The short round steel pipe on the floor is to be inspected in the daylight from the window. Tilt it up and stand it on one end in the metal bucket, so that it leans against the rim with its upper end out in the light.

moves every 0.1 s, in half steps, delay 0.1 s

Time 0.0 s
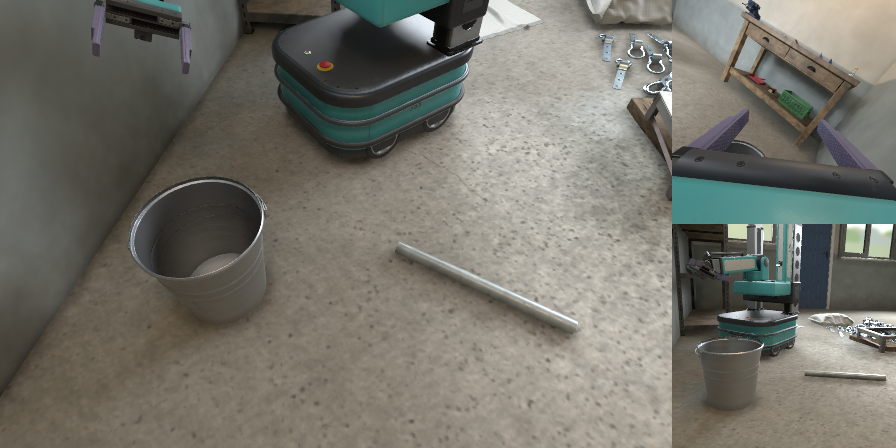C551 R416591419523507403412459476128e421583501

hold
R513504491502500500500
R534510475506498501500
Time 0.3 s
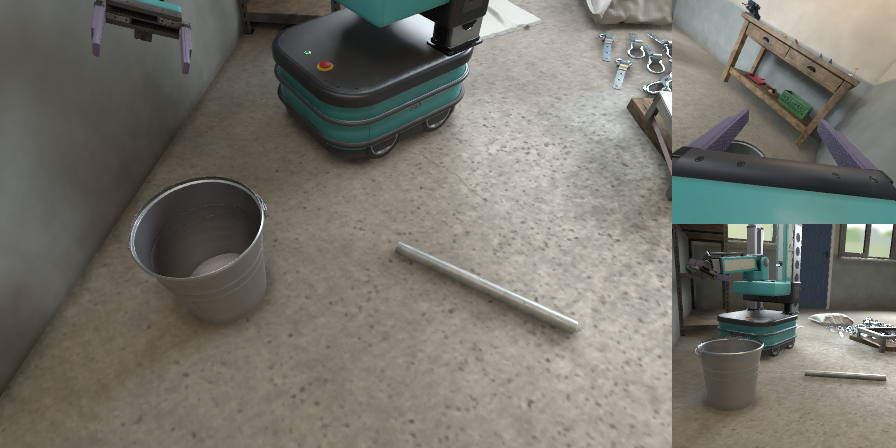C551 R417591418523508403412459476128e422583500

R557520459512494503500
R578530449518492504500
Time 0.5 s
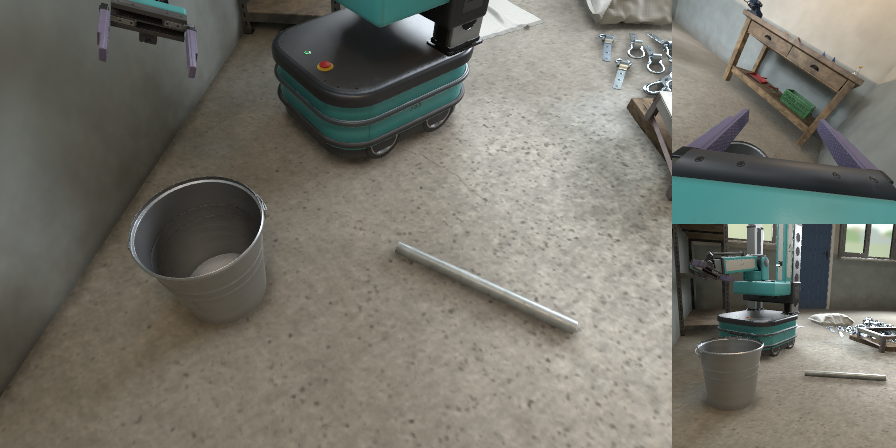C551 R423593414525512404413460473128e425582497

R590536448523490506500
R594538452525488508500
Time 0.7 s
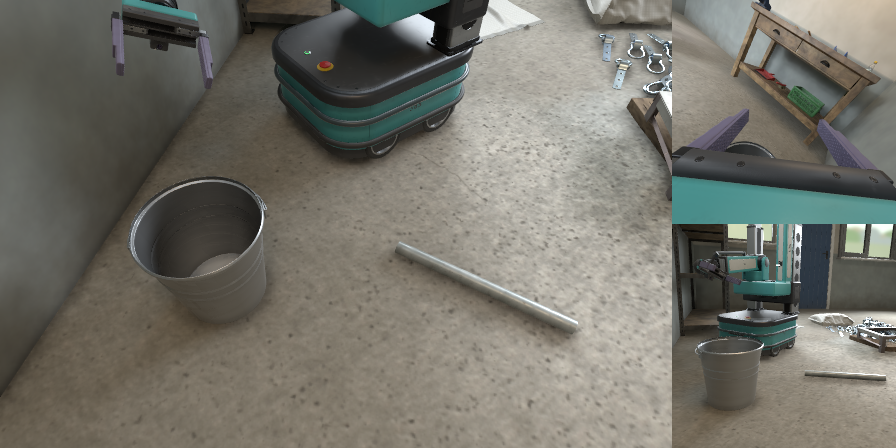C551 R432597409528520406415460467128e431581491

R595542456527488508500
R597544460531488509500
